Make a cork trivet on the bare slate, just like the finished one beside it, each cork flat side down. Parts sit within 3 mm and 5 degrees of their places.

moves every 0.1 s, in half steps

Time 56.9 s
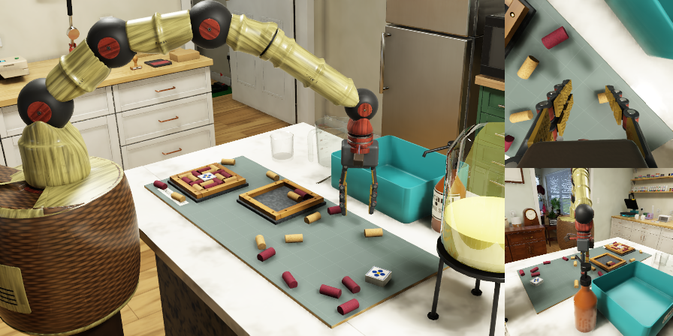C524 R561686609499600500599501488056e470565605

R540502449500474497500
R523504472500484497500
R509504489
R500504497499498499500
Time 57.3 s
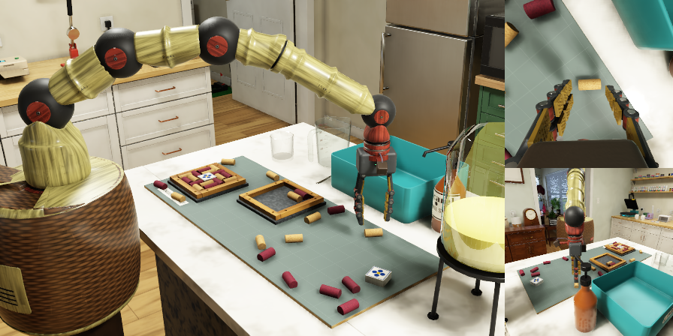C524 R568688601499600501600501501056e474572602

R496504499
hold
hold
hold
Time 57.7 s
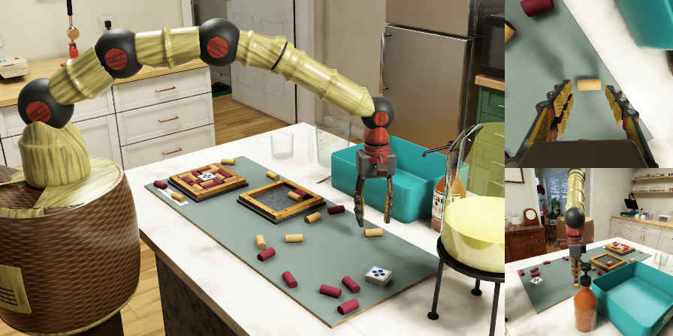C524 R568689601499600500600501502056e474572602

R497496500
R497498500
R497508500
R497518500500500497500
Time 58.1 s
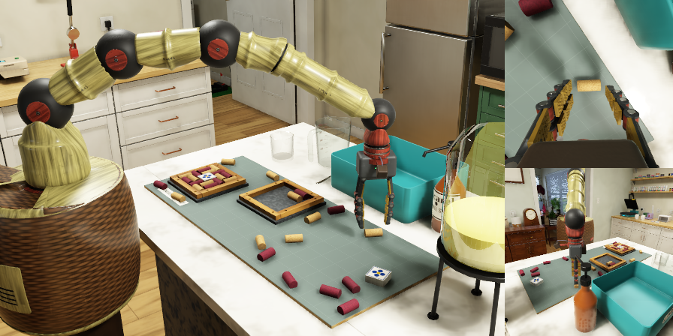C524 R568691601499600500600501502056e474573602

R497522500
R497518500499498499484
R496510499
R496502499500500500500
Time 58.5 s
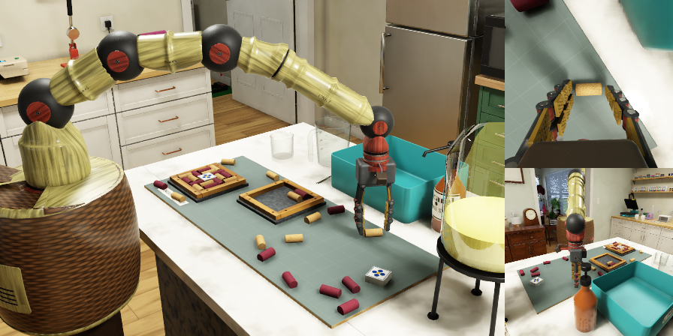C524 R568695601500600499600500503056e475576602

hold
hold
hold
hold
hold
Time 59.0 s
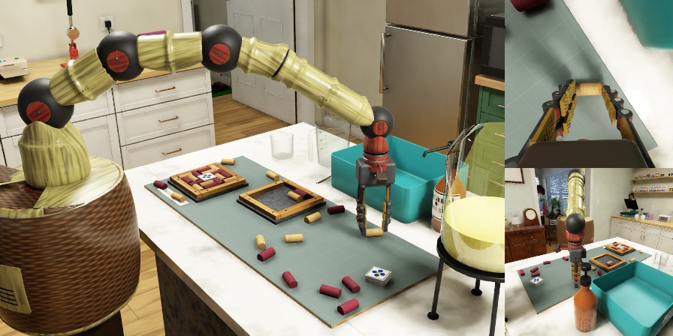C524 R568695601500600500600500502044e475576602

R497484500
R497472500
R496458501
R490452504500498500500
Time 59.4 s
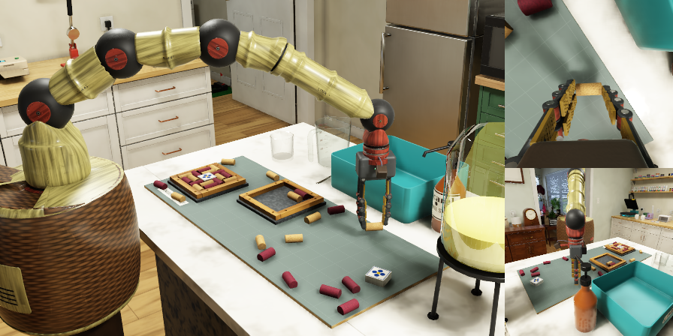C524 R568691601500600500600500502044e474573602

R482454515500494500500
R469468531500488500500
R453482552500482500500
R439490569501476501500
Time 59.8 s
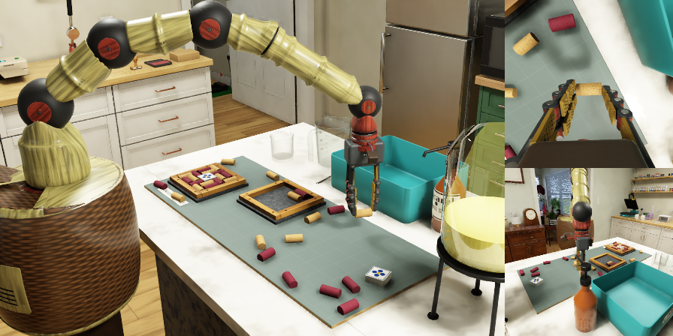C524 R560684610501600500599499513044e469563605

R429494582501470501500
R423496587500468500500
R422496589500468500500
R420496587500468503500
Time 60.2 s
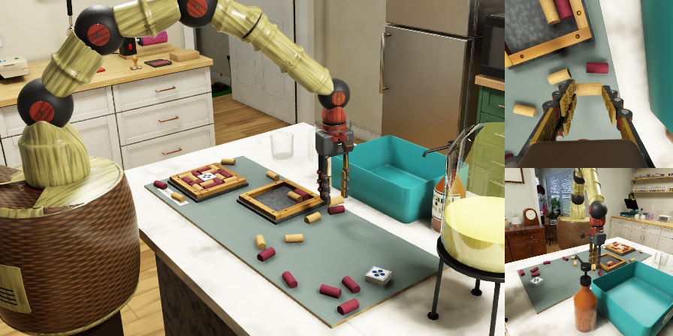C524 R544684630501600500593499537044e461552615

R424494583500468503500
R430496577501470501500
R443498565501476501500
R456502549501482501500
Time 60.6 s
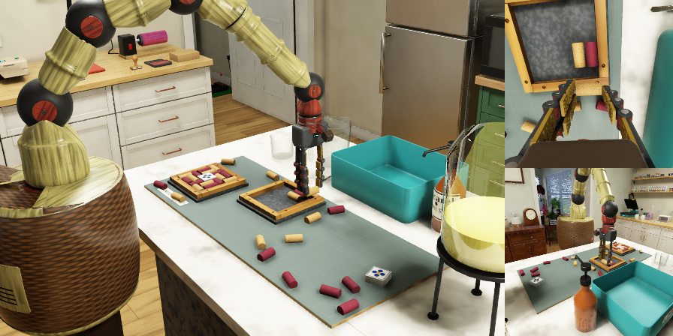C524 R530684646500600499583500555044e454546624

R472506528501490501500
R486508511501496501500
R494506503
R497502500
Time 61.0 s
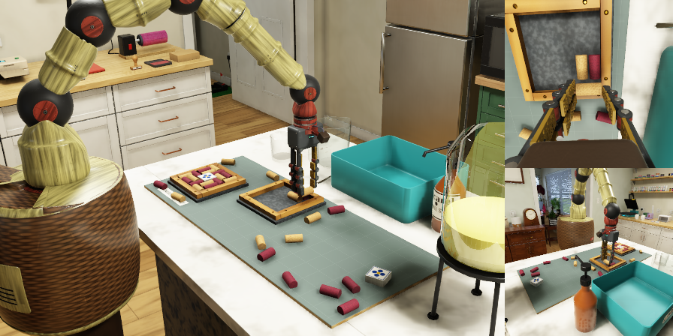C524 R528686648499600500582500558044e454546626

hold
hold
hold
R497500500
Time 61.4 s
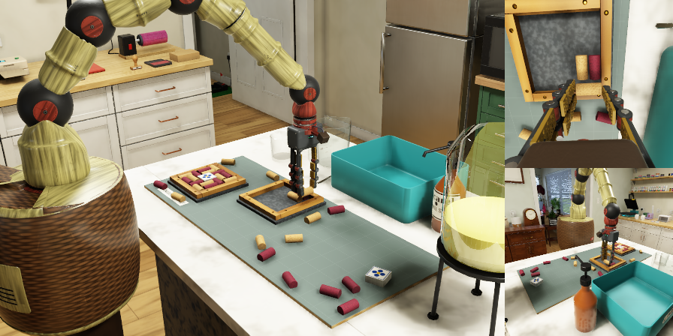C524 R528687648500600500582500558044e454546627

R497504500500498497500
R497508500
R497508500
R499506499
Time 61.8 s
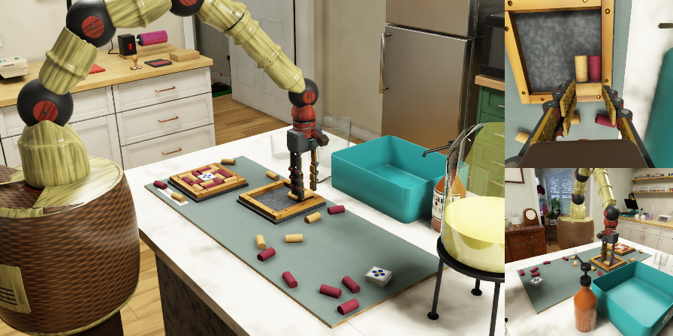C524 R528689649501600500581500559044e454547627

R499506499
R496508499
R496508499
R497506500
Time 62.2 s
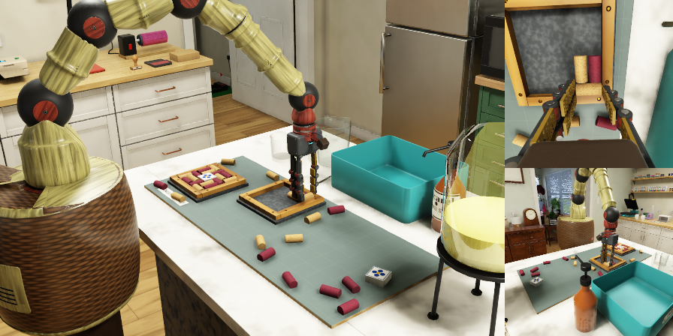C524 R528691648501600500581499559044e455549627

R497504500500500500512
R497502500
R499500499
hold
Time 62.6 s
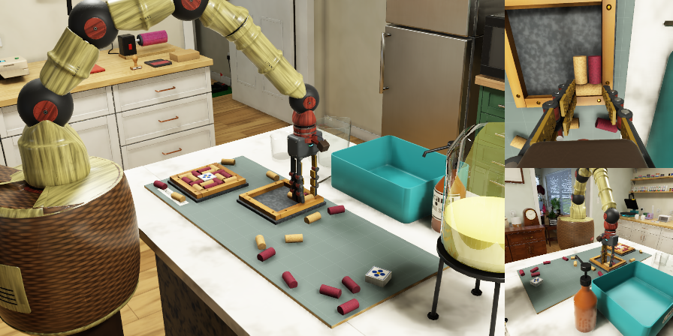C524 R528693649500600500581500559046e456550627

hold
R497496500
hold
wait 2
R497490500
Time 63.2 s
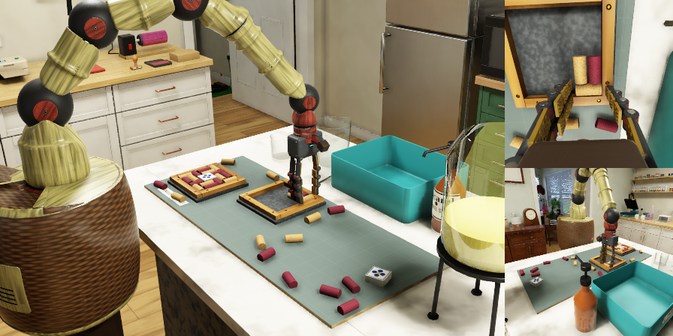C524 R528693649501600500581500559056e456550627

R499484499
R509476492500506500500
R521474482500514500500
R544476468500524500500
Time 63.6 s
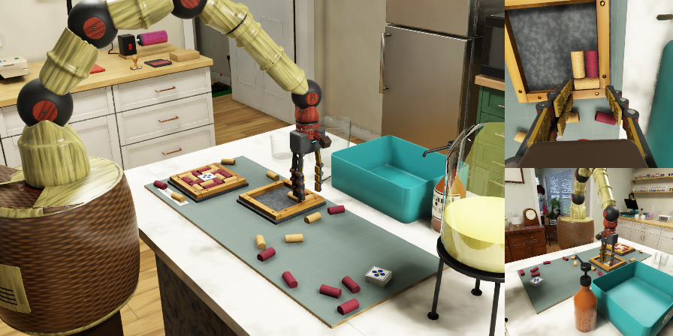C524 R530690647500600500583500556056e456549626

R563482458500532500500
R570492454500536500500
R561500459500532500500
R538504471500522500500
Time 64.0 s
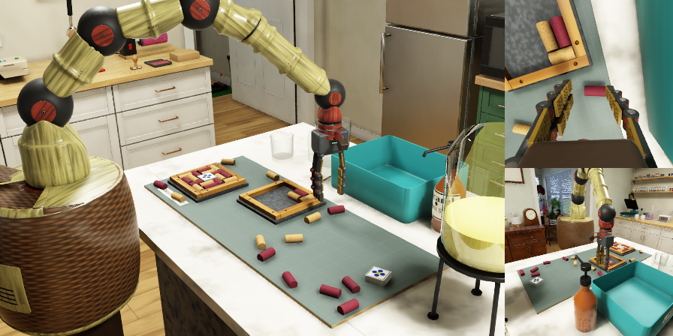C524 R545688638499600500595501532056e463556621

R517504486500512497500
R503502494
hold
R499498499
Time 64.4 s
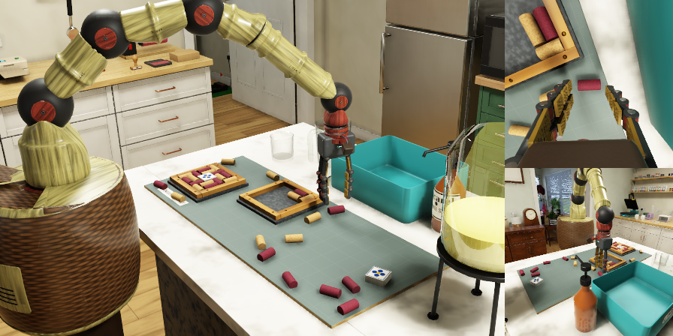C524 R548689636500600500596500527056e464558620

R499498499500500500500
hold
hold
R497506500
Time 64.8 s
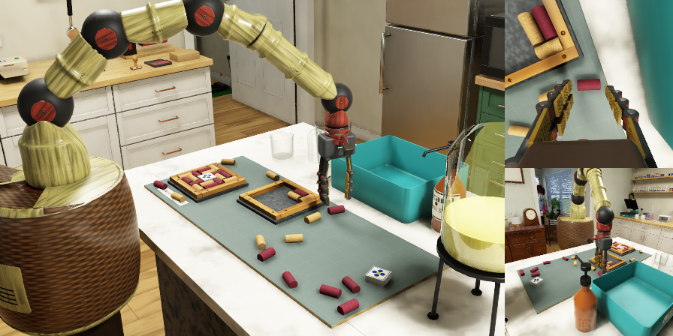C524 R548689636500600500596500527056e464558620

R497518500
R497524500500502500500
R500518500500502500484
R497510500
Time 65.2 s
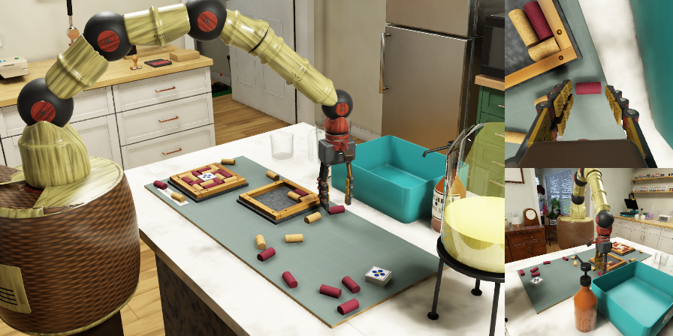C524 R548694636500600500597500526056e466562620

R496502499
hold
hold
hold
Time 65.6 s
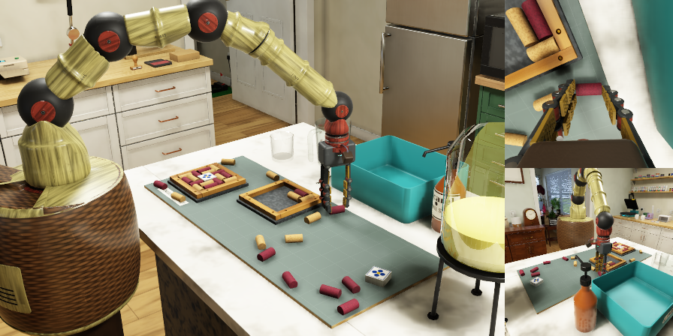C524 R548695636500600500597500526044e466562620

R497496500
hold
hold
R497484500
R496472499
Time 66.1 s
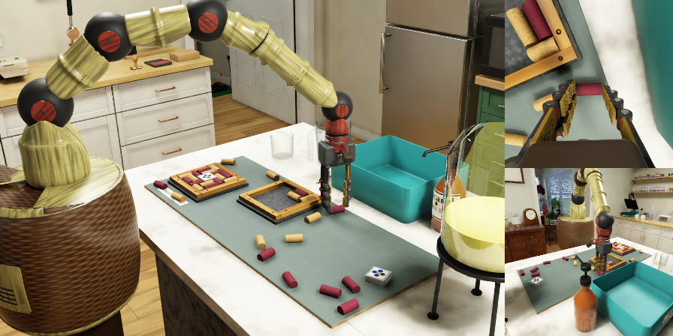C524 R548694636500600500597500526044e466562620

R494458500
R489454500500498500500
R476456501500492500500
R458468503500488500500
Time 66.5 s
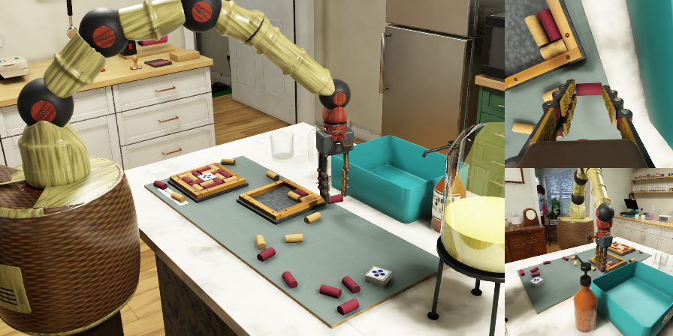C524 R546686636500600500596500529044e462555620

R434480504500482500500
R412490505499474501500
R401496508500470500500
R401496508500472500500
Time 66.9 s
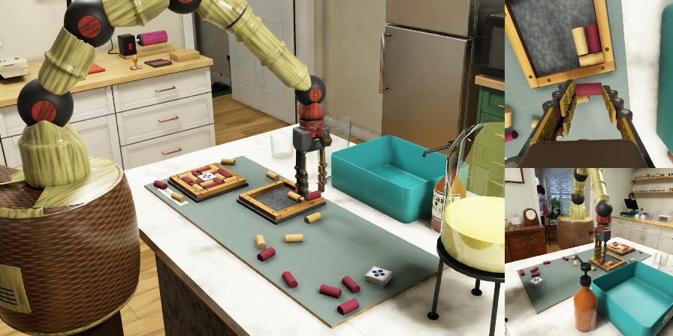C524 R529684637501600500589499545044e453543621

R415498505500476503500
R436502504500482503500
R460508503500488503500
R480510503
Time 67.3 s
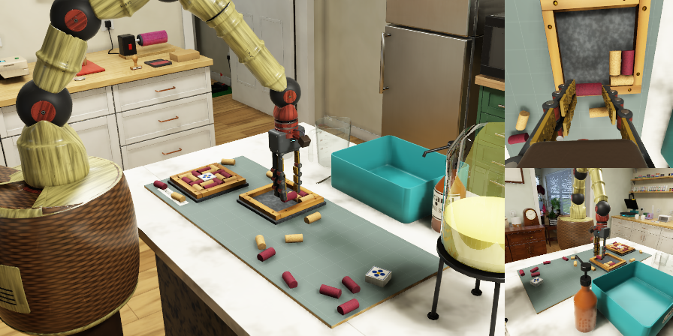C524 R515685638500600500582500558044e447538621

R492506500500498500500
R496502499
R496498499
hold
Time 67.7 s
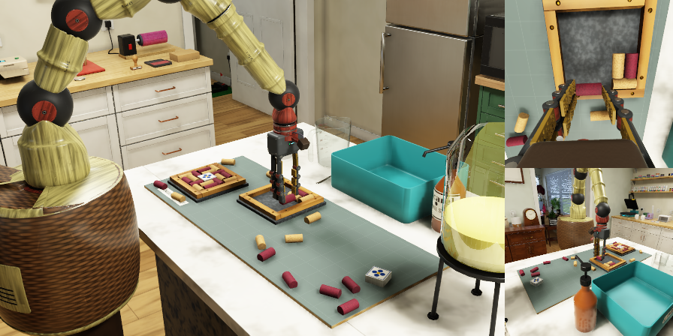C524 R514687638500600500581500558044e447539622

hold
hold
R499500499
R499504499
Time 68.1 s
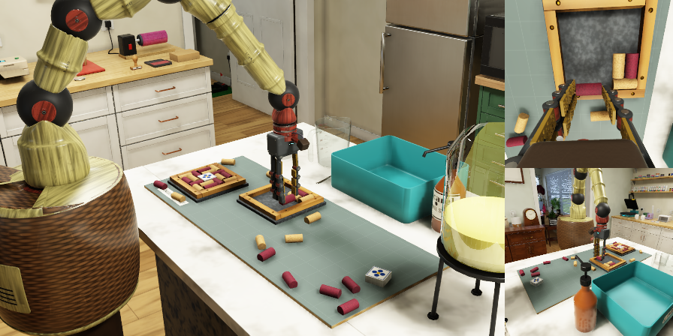C524 R514687638500600500581500558044e447539622

R499508499501500501500
R497508500
R497508500
R497506500
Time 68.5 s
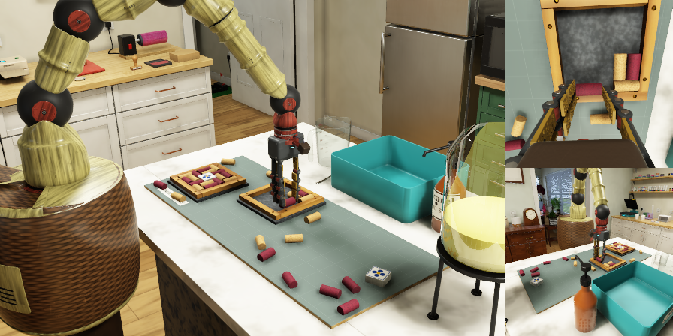C524 R514690638499600500581500558044e448541622

R497506500
R497506500
R496506499
R497506497500502500512
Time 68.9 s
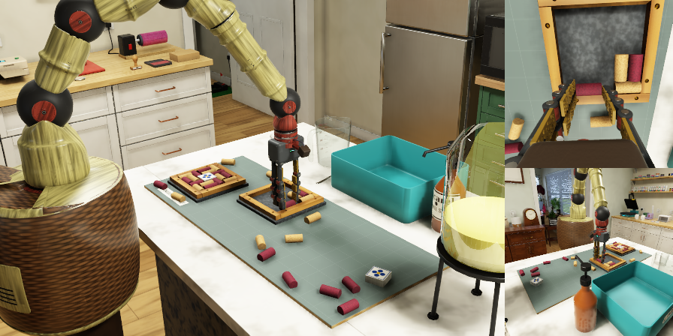C524 R514692639500600500581500558044e449542622

R497504497
hold
R497498500
hold
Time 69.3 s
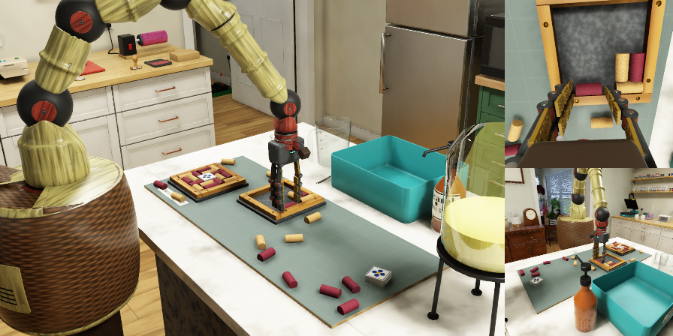C524 R514693638499600500582500558057e450543622

hold
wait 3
R497490500
R499484499
R506478492499498499500
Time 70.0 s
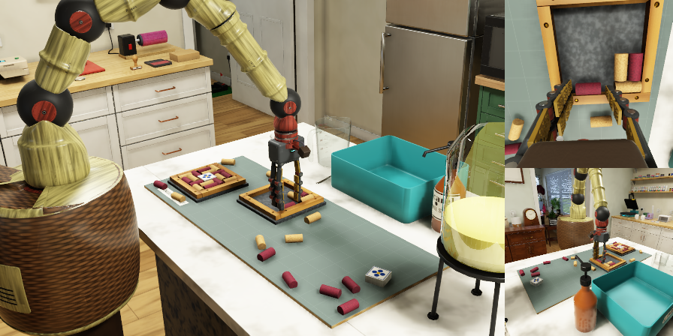C524 R515691638500600500582500558056e449542622

R516476482
R534478469500498500500
R553484457
R558492454500496500500
